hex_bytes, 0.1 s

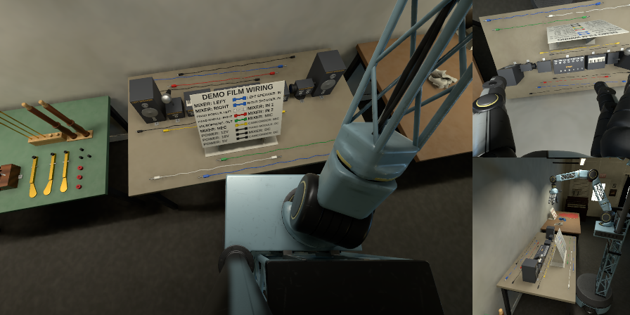R 194 390 741, 0 99 -13, -100 0 -1, 152, tips 0 -93 176, 30 125 157, 0 90 178, -30 125 157. Base. Head 0 69. Camera 1112, 0 93 36, 100 0 0

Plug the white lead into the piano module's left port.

8008008008008008000008008008008008008008008008008008008008BE80388F800800
